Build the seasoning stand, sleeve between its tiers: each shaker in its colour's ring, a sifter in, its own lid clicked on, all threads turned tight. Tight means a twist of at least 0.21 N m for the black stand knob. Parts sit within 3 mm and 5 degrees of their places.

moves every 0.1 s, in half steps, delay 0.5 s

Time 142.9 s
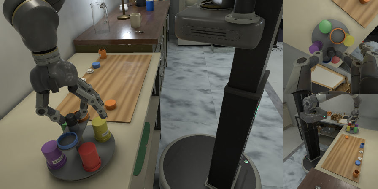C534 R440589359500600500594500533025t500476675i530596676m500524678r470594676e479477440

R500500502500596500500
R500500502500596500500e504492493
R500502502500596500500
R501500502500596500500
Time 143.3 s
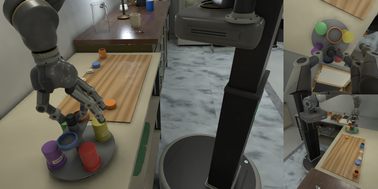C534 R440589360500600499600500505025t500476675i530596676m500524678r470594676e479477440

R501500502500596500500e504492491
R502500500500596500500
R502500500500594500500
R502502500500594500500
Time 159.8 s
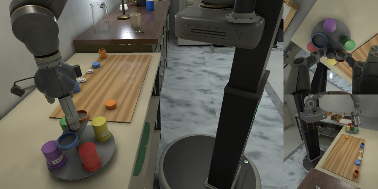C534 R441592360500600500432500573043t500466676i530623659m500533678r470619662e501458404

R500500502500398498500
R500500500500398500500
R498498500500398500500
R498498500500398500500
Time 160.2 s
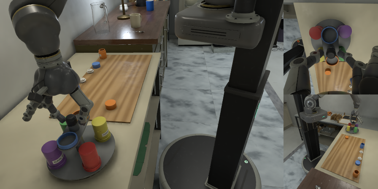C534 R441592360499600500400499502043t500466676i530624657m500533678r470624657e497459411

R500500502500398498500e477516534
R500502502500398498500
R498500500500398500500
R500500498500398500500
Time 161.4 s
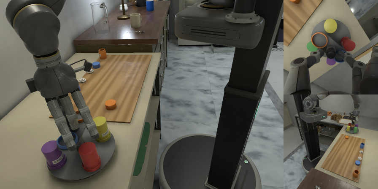C534 R440592360500600500567500426036t500469676i530624657m500528678r470625657e486466427

R500500502500530500500t500526489i500492506m500461481r500492506
R500498502500558500500t500523490i500492506m500463482r500494505
R500498502500580500500i500492506m500463483r500496503
R501498502500596500500t500522491i500492505m500465484r500498501
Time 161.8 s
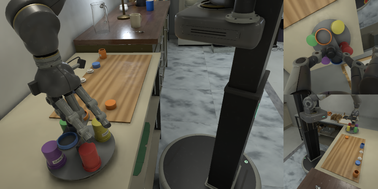C534 R440592360500600500581500441029t500473676i530624657m500525678r470624658e485467428

R501498502500602500500t500521492i500492505r500498501
R501498502500602500500i500492505m500466485r500497502
R502498500500602500500t500520492i500492505r500495503
R502498500502604500500i500492505
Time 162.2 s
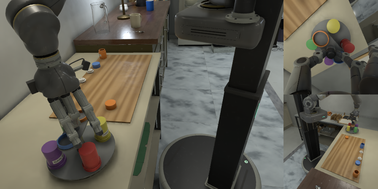C534 R440592360500600500552500415024t500476675i530614665m500524677r470611668e487466426

R502498500502606500500i500491504
R502498500500606500500m500467485r500497502
R502498500500606500500
R502498500500606500500e515492479
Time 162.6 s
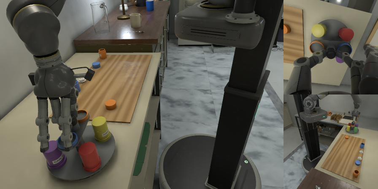C534 R440592360500600500487500401024t500476675i530605671m500524677r470608670e489463423

R502498500500606500500
R502498499500606500500r500501499
R502498499500606500500
R502498499500606500500
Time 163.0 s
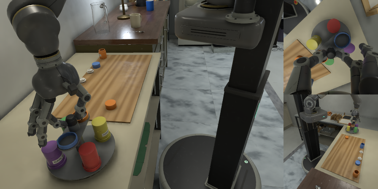C534 R441592360500600500413500450024t500476675i530595676m500524677r470603673e494460415

R500498498500606500500r500498501
R500498498500606500500
R500498498500604500500
R500498498500604500500r500497501
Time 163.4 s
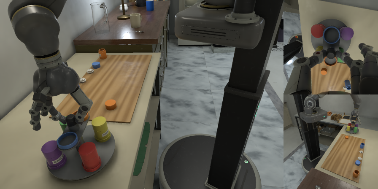C534 R441592360500600500402500519024t500476675i530595676m500524677r470602673e497459411

R500498500500606500500
R498498500500606500500
R498498500502592500500r500497501
R500498500502576500500r500496502
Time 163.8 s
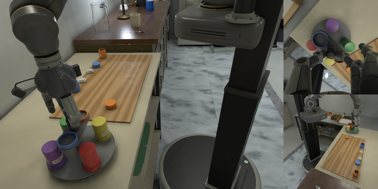C534 R441592360501600500447500585024t500476675i530595676m500524677r470601674e501458404

R500498500500546502500
R500498500500516502500
R500498500500502500500
hold
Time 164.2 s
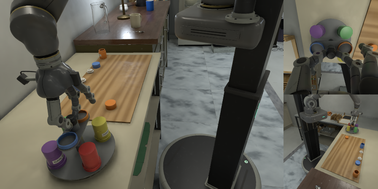C534 R441592360501600500524500597024t500476675i530595676m500524677r470598675e506459397

Rt500517494m500471489
R500498500500502500500t500507498m500487496
R500498500500506500500t500499500m500501500
Rt500498500m500501500
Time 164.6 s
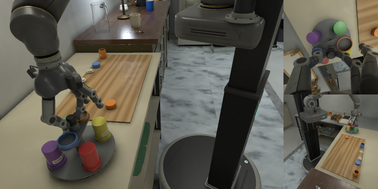C534 R441592360500600500550500586024t500476675i530595676m500524677r470595677e509459393

R500500500500500500500t500497500m500502500
R500500502500476500500t500496500m500503500
R501500502500446500500t500493500i500512494m500506500r500512493
R501500502500422500500i500520489m500505500r500517491
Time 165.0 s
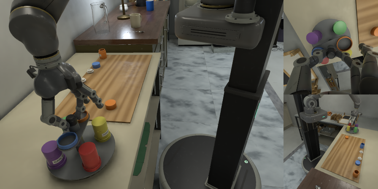C534 R441592360501600500551500586026t500475675i530595676m500524678r470595677e509459393

R501500502500404500500t500495500r500523486e474494537
R502500500498396500500i500514490r500516489
R500500502498396500500i500511492r500510492
R502500500500396500500i500509493r500505496
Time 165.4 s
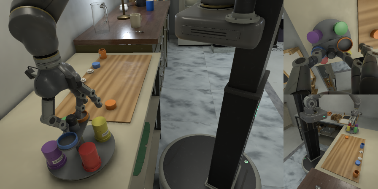C534 R441592360500600500534500594035t500470675i530597675m500529678r470597675e508459394

R502498500500394500500r500505496
R500500502500394500500i500503498r500505496
R499500504500396498500
R500500502500396498500
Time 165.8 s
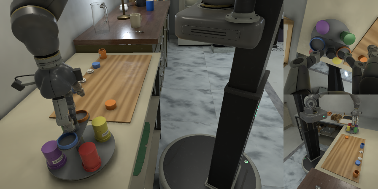C534 R441592360500600500469500595043t500466675i530617663m500532678r470619662e504458400

R500500500500396500500
R500500502500396500500
R500498502500394500500
R498498501500394500500
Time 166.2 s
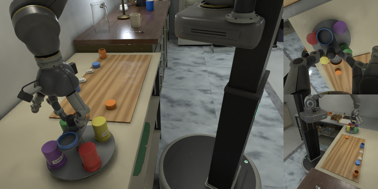C534 R441592360500600501406500534043t500465675i530625657m500532678r470624658e498459409

R500500500500396498500
R500502500500396498500
R498500500500394500500
R498498500500396500500
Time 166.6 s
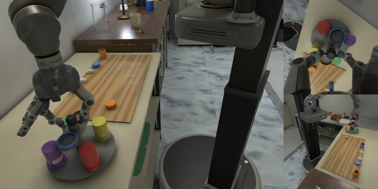C534 R441592360500600501407500464043t500465675i530625657m500532678r470625657e495460413

R500500500500396500500
R500500500500396500500
R500500500500400500500t500501500m500498500
R500500500500410500500t500509500m500490500
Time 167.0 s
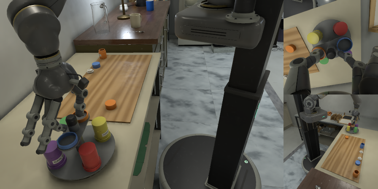C534 R440592360500600500472500404043t500465675i530625657m500532678r470625657e490463421

R500500498500424500500t500511500m500489500
R500500500500450500500t500503500i500499501m500494499r500499501
R500500500500478500500t500510496i500495504m500483493r500495504
R500500500500494500500t500518493i500493506m500470486r500493506
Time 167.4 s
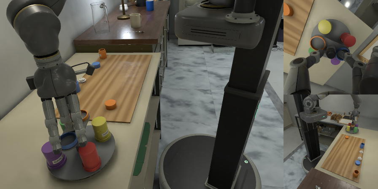C534 R440592360500600500540500408043t500465675i530625657m500532678r470625657e488465425

Rt500523490i500493506m500464482r500492506
R500498502500520500500i500492506m500464483r500492506
R501498502500548500500t500524491i500492506m500462482r500492506
R501498502500576500500i500492506r500492505e506492491
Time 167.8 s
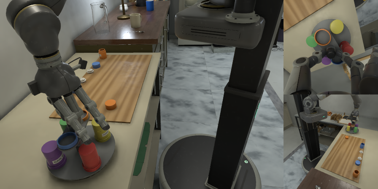C534 R440592360500600500578500438029t500473675i530624657m500525678r470624657e486467428

R501498502500594500500i500492505r500492505
R501498502500600500500i500493504r500492505
R503498503500602500500i500495503r500492505
R503498503500602500500i500494503r500492505
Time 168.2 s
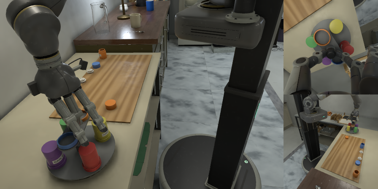C534 R440592360500600500572500431024t500475674i530615665m500523677r470614665e486467428

R504498501500604500500
R504498501500606500500
R504498501500606500500t500522491i500496502m500463483r500499500
R504498499500606500500i500495502m500464483r500501499
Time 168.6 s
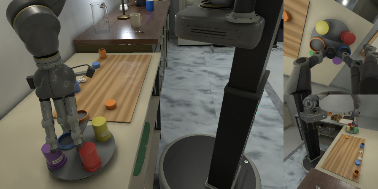C534 R440592360500600500500500400024t500475675i530605672m500523677r470603672e488464423

R502498499500606500500r500500499
R502498499500606500500t500521491i500497501r500498500
R502498499500606500500r500497501
R502498499500606500500
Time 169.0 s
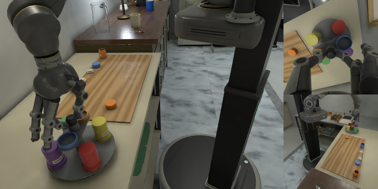C534 R440592360500600500428500431024t500475675i530599674m500523677r470598676e492461418

R500498498500606500500
R500498498500606500500
R500498498500606502500
R500498498500606502500
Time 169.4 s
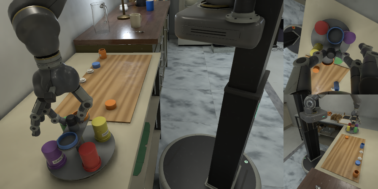C534 R441592360500600501400500505024t500475675i530595676m500523677r470596675e496459411

R499498498500606500500
R499498498500606500500e517502473
R499498498500604500500
R498498500500596500500
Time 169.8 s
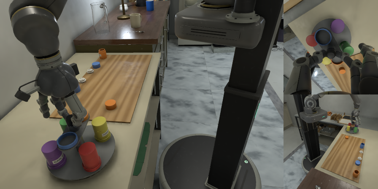C534 R441592360500600500436500576024t500475675i530595676m500523677r470595676e501458404

R498498500500582500500
R498498500501556502500
R498498500500524502500
R498498501500504500500
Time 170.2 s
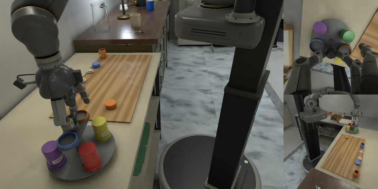C534 R441592360501600500501500600024t500475675i530595676m500523677r470595676e504458399

hold
hold
R498498501500502500500t500511496m500481493
R498498501500504500500t500499500m500499500
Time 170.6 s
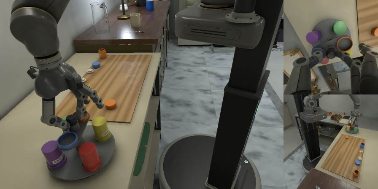C534 R441592359500600500552500585024t500475674i530595676m500523677r470595676e508459394

Rt500498500m500501500
R500500502500496502500t500497500m500502500
R500500502500470500500t500497500m500502500
R502500500500442500500t500494501i500509496m500505500r500508496
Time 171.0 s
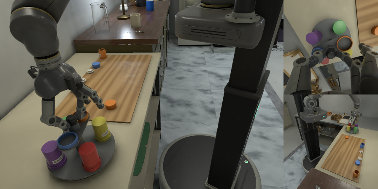C534 R441592359501600500553500585025t500475675i530595676m500524677r470595676e508459393

R501500502500418500500t500494501i500517491m500506500r500516491
R501500502500402500500i500517490r500517490
R501500502500396500500i500516489m500502500r500516490
R502500500500396500500t500498500i500514490r500512491
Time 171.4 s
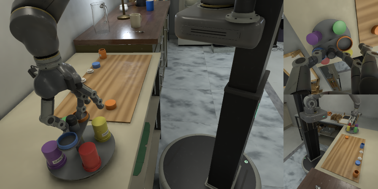C534 R441592359500600500546500589031t500472675i530595676m500527678r470595676e507459394

R502500500500396498500i500511492r500510492
R500498502500396498500
R500500502498398500500i500502498r500504497
R500500502498398500500r500502498
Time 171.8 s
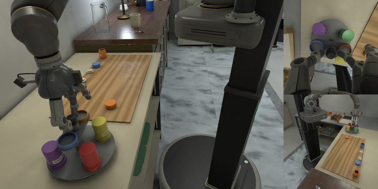C534 R441592360500600500478500598042t500467676i530613666m500533678r470614666e504458400

R500500502500396500500i500501499
R500500502500396500500
R500500502500396500500
R500498502500398500500
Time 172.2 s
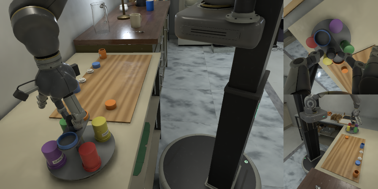C534 R441592360500600500415500552043t500466676i530624658m500533678r470624658e499458407

R500498502500398500500
R500500500500396500500
R500502500500396498500
R498500500500396500500
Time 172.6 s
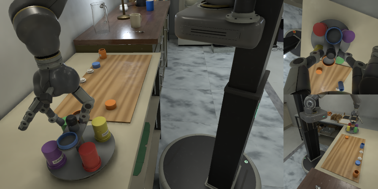C534 R441592360500600500401500485043t500466676i530624657m500533678r470624657e496459412

R498498500500398500500
R500500500500398500500
R500500500500396500500e481518526
R498500500500398500500t500504500m500496500
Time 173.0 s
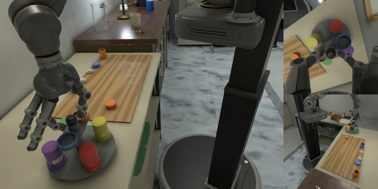C534 R441592360500600500442500418043t500466676i530624657m500533678r470624657e492461418

R500500500500412500500t500511500m500489500
R500500498500430500500t500506499i500498502m500491498r500498502
R500500498500460500500t500501500i500500499m500498500r500501500
R500500502500484500500t500504500r500501500
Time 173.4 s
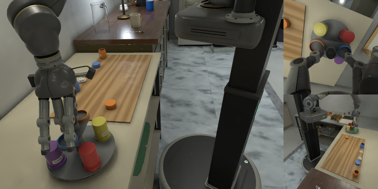C534 R440592360500600500528500404043t500466676i530624657m500533678r470624657e487465425

Rt500504501i500501499
R502500500500504500500
R502500500500528500500t500504498i500499501m500490497r500499501
R502500500500558500500t500514494i500494505m500475491r500496503
